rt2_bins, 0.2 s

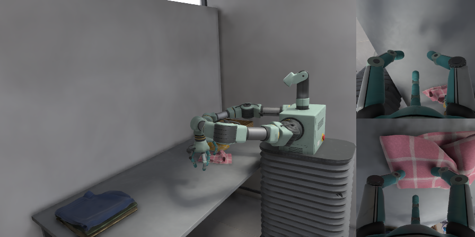R 602 78 822, -3 12 -99, -97 23 6, 75, tips 0 -34 147, 39 22 147, -50 29 147. L 437 391 894, 0 0 -100, 94 34 0, 56, tips 0 36 147, 31 -18 146, -31 -18 147. Base. Camera -325 1475 1492, 62 -75 -24, -78 -62 -8

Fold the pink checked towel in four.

0 128 128 127 128 128 128 121 128 128 128 128 128 128 128 128 128 128 128 128 128 128 128 154 128 128 128 128 128 128 128 128 128 128 128 128
